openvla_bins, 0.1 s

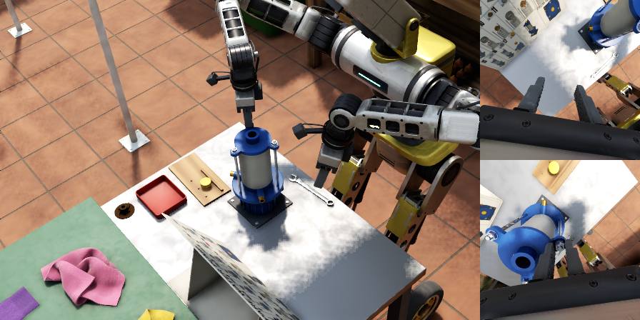R 23 -111 1721, 10 69 71, -1 -72 70, 18. L 191 32 1483, -15 64 75, 26 -71 65, 50. Base. Camera 1438, -10 -69 -71

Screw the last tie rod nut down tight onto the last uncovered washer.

128 128 128 124 100 100 42 128 128 128 128 128 128 115 128 128 128
